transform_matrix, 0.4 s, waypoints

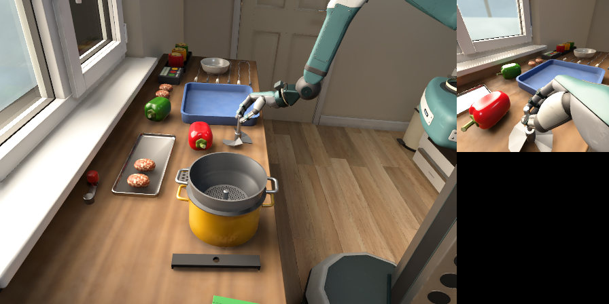R 650 65 93, 46 54 -71, 76 -65 0, 6, tips 15 34 125, 21 57 126, 4 55 125. Base. Camera 342 959 583, 30 -78 -56, -91 -40 7
matrix: 0.458 0.762 0.458 0.650 0.539 -0.648 0.538 0.065 0.707 0.000 -0.707 0.093; gripper: 0.006; thumb: 0.015 0.034 0.125; index: 0.021 0.057 0.126; middle: 0.004 0.055 0.125
base: 0.000 0.000 0.000

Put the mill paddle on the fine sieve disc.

matrix: 0.454 0.768 0.452 0.647 0.543 -0.641 0.542 0.071 0.706 -0.001 -0.708 0.111; gripper: 0.000; thumb: 0.015 0.039 0.123; index: 0.021 0.052 0.124
